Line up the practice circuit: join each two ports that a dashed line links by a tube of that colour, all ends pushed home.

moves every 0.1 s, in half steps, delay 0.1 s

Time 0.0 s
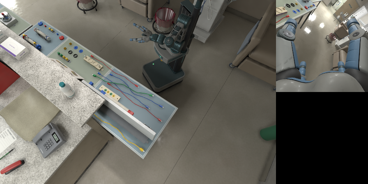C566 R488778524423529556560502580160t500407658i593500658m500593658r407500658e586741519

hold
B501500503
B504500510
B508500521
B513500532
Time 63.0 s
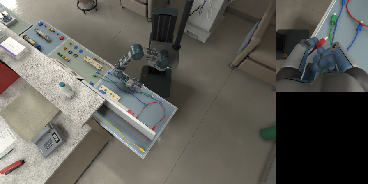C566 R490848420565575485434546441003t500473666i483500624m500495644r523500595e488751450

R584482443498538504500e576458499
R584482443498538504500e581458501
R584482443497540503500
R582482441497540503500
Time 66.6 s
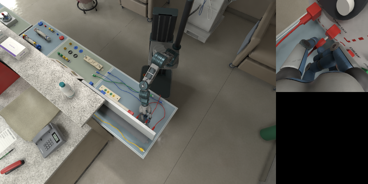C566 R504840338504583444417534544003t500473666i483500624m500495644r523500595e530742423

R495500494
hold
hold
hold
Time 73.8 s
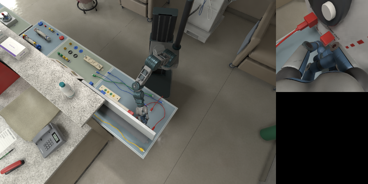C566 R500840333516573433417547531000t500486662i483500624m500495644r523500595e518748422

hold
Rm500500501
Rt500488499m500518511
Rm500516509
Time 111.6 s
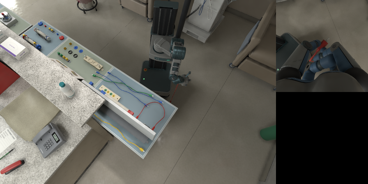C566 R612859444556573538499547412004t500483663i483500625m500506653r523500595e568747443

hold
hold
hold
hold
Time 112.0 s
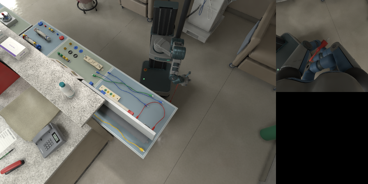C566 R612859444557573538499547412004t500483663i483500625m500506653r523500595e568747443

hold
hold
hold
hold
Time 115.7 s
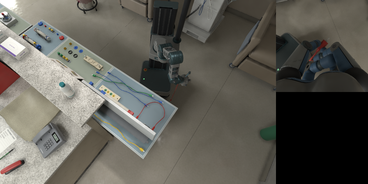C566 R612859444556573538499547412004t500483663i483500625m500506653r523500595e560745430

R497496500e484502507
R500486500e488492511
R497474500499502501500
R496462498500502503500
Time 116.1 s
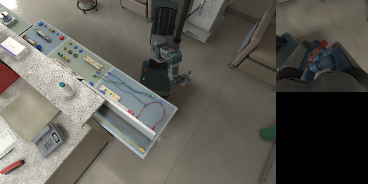C566 R612857444556573538499547412004t500483663i483500625m500506653r523500595e558745431

R493450496500502506500
R490434493500502506500
R490418493498502507500
R490404493495504510500
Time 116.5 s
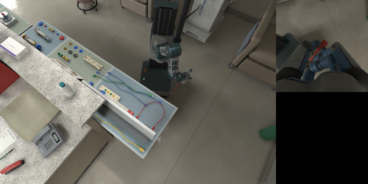C566 R610846442554576536495546411004t500483663i483500625m500506653r523500595e555736439

R489394491493506513500
R487390493488508514500e466446612
R486388491484508515500
R486384491478512515500
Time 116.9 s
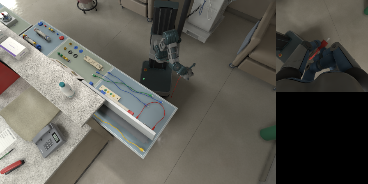C566 R608824440549583528487538409004t500483663i483500625m500506653r523500595e550723460

R487386493474514516500
R489390494471518516500
R489396494471520516500
R492404494471520513500
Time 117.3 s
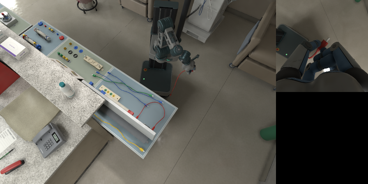C566 R604801438541591505473518406004t500483663i483500625m500506653r523500595e542720486

R493410493470522512500
R490414493470522512500
R486416494470524512500
R485418492470526509500
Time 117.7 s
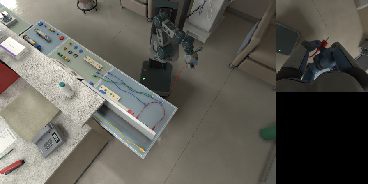C566 R602782436532592480457495410004t500483663i483500625m500506653r523500595e536724503

R483420494471528508500
R482422495473530506500
R479426498474530505500
R476426498473532503500
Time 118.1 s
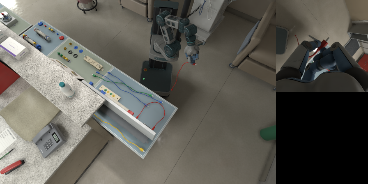C566 R598766434523587457441477423004t500483663i483500625m500506653r523500595e543732517

R472426494472532502500
R473426492473532501500
R472424491473530498500
R472422491472530496500
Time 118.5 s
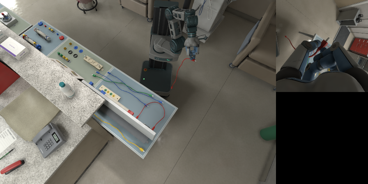C566 R592750433512577438425466443004t500483663i483500625m500506653r523500595e561731532

R471422492472530496500
R472422494470530495500
R471420492471528492500
R471416492471526492500e514486506
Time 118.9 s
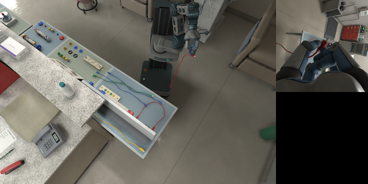C566 R586733431501563422414461467004t500483663i483500625m500506653r523500595e571728539

R471414489471526492500e504486496
R471414489468524492500e503486492
R469410491468522492500e503490492
R468408492466522491500e506490489
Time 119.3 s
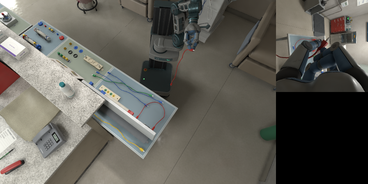C566 R580715429490545411408462491004t500483663i483500625m500506653r523500595e573725539

R466404491465522492500e508490485
R464402488465520495500
R452406485466520493500
R433420481471522492500
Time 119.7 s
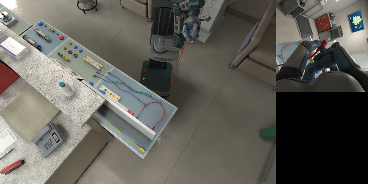C566 R572694427479524405406468513004t500483663i483500625m500506653r523500595e575723536

R416440478478524491500
R402466475486526491500
R392486473492526491500
R388494474495524491500
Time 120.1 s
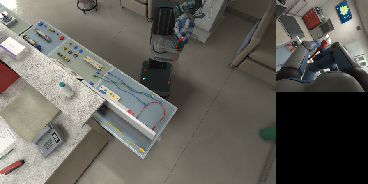C566 R554683422463513408408478533004t500483663i483500625m500506653r523500595e577723528

R388496474496522493500
R389496476495518494500
R390498474495514494500
R386498476493512496500
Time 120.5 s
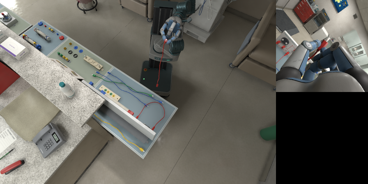C566 R530682417451512414413484547004t500483663i483500625m500506653r523500595e573724518

R386498476493512496500
R387498477492510497500
R387498477490506498500
R385498477487504501500
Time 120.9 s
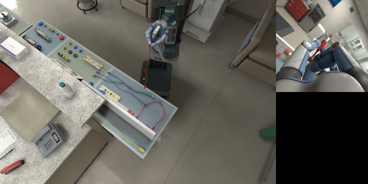C566 R507682411445510417416489554004t500483663i483500625m500506653r523500595e560725511

R385498477484502501500
R390498477484500501500
R396498480484500501500
R407498483486500502500
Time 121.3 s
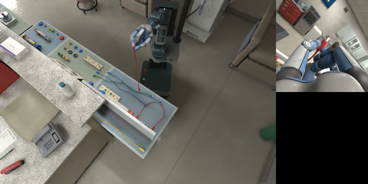C566 R484681406444501417417495556004t500483663i483500625m500506653r523500595e541726511

R421500484486500502500
R437500485489500503500
R449500490491500503500
R465498492493498501500
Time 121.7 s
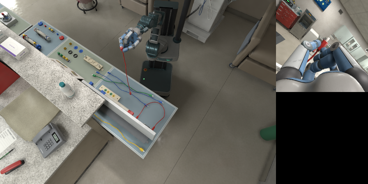C566 R468681402444494417417498556004t500483663i483500625m500506653r523500595e531724511

R477498497
R490500498497500500500
hold
R501500499499500501500
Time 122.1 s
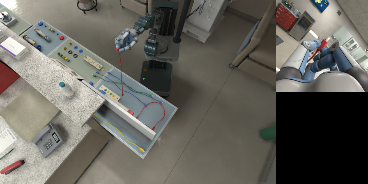C566 R464681402444491417417500556004t500483663i483500625m500506653r523500595e528723511

hold
R499500501
hold
hold
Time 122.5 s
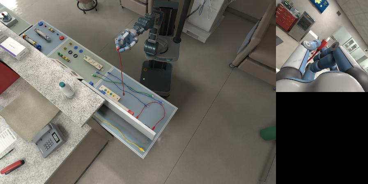C566 R464681402444490417417500556004t500483663i483500625m500506653r523500595e528723511

hold
hold
hold
hold
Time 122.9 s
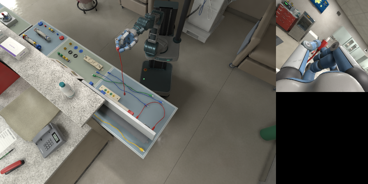C566 R464681402444490417417500556004t500483663i483500625m500506653r523500595e528723511

hold
hold
hold
hold
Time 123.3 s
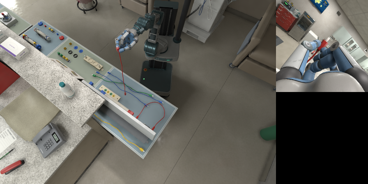C566 R464681402444490417417500556004t500483663i483500625m500506653r523500595e528723511

hold
hold
hold
hold
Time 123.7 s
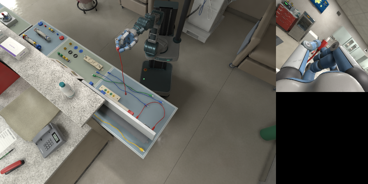C566 R464681402444490417417500556004t500483663i483500625m500506653r523500595e528723511

hold
hold
hold
hold
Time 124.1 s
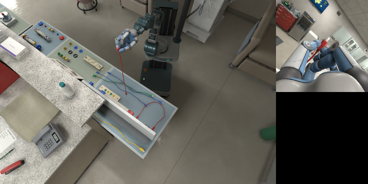C566 R464681402444490417417500556004t500483663i483500625m500506653r523500595e528723511

hold
hold
hold
hold
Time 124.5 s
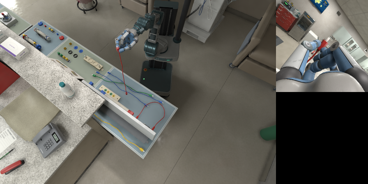C566 R464681402444490417417500556004t500483663i483500625m500506653r523500595e528723511

hold
hold
hold
hold
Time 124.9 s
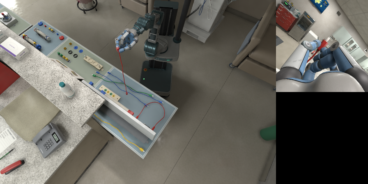C566 R464681402444490417417500556004t500483663i483500625m500506653r523500595e528723511

hold
hold
hold
hold
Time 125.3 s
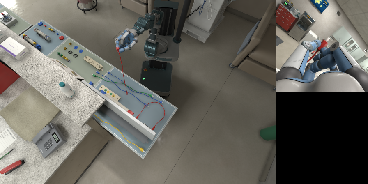C566 R464681402444490417417500556004t500483663i483500625m500506653r523500595e528723511

hold
hold
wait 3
R491500508500502500500
R481502518501506499500
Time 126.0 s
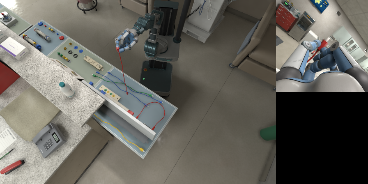C566 R464681402444490417417500556004t500483663i483500625m500506653r523500595e528723511

R469504532501510499500
R458508543503514497500
R442512558503520497500
R429514567503524497500
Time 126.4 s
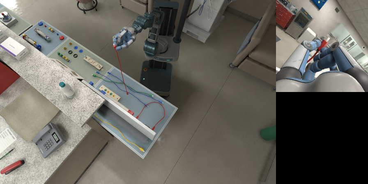C566 R458682408439492421421500561004t500483663i483500625m500506653r523500595e529724513

R426520573504526496500
R430530569507524493500
R452558548513516488500
R478588523520504484500
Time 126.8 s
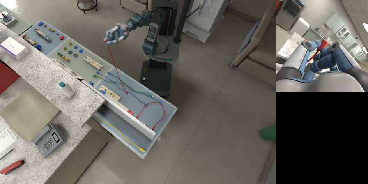C566 R443686422426496432432500574004t500483663i483500625m500506653r523500595e530724515

R507600499523494481500
R529600481525486482500
R545592466523480484500
R555584459520476484500
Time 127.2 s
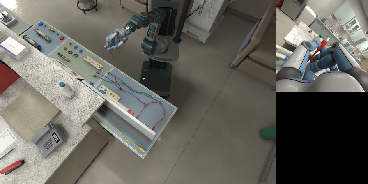C566 R443706423429515432430497572004t500483663i483500625m500506653r523500595e531726519

R562578455519474485500
R568574452517472486500
R571572450517472486500
R568572450517472486500
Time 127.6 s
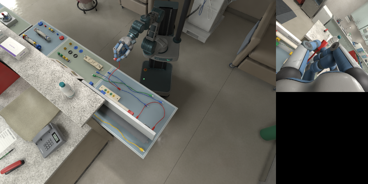C566 R456723414444531423418495558004t500483663i483500625m500506653r523500595e529726522

R568572450516474485500
R567572448515474483500
R567572448515474483500
R564574448516476482500
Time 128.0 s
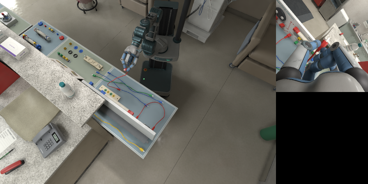C566 R471739404463545419409499541004t500483663i483500625m500506653r523500595e525725520

R564574448516478482500
R562572447515480481500
R564572445513480479500
R562574447513482479500
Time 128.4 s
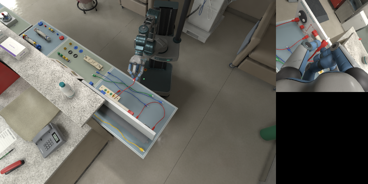C566 R485755393482558421404507527004t500483663i483500625m500506653r523500595e521722512

R562574447515484478500
R562574447515486478500
R560576447513490476500
R557580446515494475500
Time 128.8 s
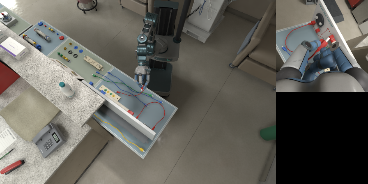C566 R498770382501568426403519517004t500483663i483500625m500506653r523500595e516719499

R545586449516498474500
R533592450516504474500
R518598452516510474500
R514602454516512474500
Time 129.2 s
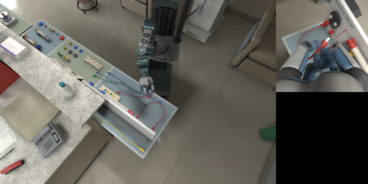C566 R509788371515574435408535519004t500483663i483500625m500506653r523500595e513721481

R508604454516516474500
R507602455516518474500
R504602455513518474500
R504602455512518475500
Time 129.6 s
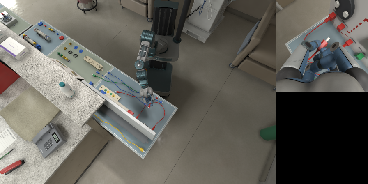C566 R512810362523579443419548533004t500483663i483500625m500506653r523500595e509727462

R500600450511520476500
R494594447509518478500
R482574446508514485500
R470550448503508492500
